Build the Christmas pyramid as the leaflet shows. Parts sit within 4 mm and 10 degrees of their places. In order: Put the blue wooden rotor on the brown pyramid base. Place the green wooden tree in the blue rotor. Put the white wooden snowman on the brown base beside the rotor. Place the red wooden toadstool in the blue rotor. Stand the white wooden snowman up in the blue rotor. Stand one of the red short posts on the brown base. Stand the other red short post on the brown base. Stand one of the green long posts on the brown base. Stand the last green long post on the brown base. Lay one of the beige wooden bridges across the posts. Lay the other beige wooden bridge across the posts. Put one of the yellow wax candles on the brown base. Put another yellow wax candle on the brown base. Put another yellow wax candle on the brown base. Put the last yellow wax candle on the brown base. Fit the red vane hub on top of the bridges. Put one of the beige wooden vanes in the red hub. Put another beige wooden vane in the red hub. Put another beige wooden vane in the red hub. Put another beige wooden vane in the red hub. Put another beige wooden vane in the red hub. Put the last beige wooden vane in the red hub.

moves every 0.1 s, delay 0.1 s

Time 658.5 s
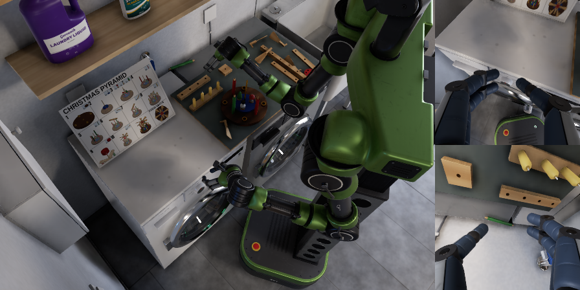C559 R497802540454587521458499409060t500461645i512538646m488538647e584783470 L498809397438571534548500588026t500522645i512479647m488479646e608778344

R546499535501507500500 B504511525
R545499534501507500500 B504511524
R544499534500507500500 B505511523
R542500533500506500500 B504511522
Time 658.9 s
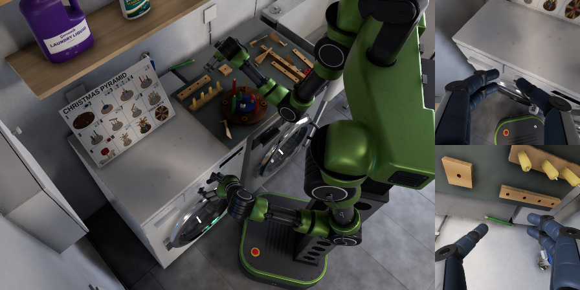C559 R497802540454586521458500409060t500461645i512538646m488538647e580784464 L495808384435571529541500591026t500522645i512479647m488479646e609778339

R541499532500506500500 B504510522
R540499531501506499500 B504510522
R540499530500506500500 B504509521
R538499530500506500500 B504509520
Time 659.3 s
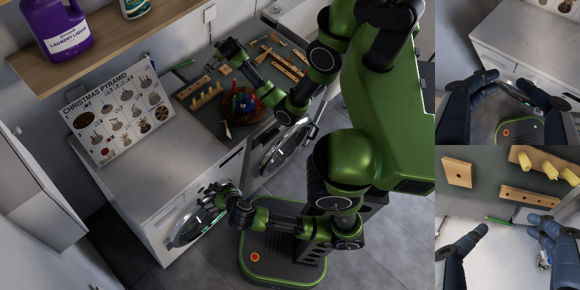C559 R497802540454587521458500409060t500461645i512538646m488538647e576784459 L493809374434571524535500594026t500522645i512479647m488479646e610778336

R536499529500506500500 B504509519
R534499527501505500500 B504509518
R533499525501505500500 B503508517
R531499523501505500500 B503507516
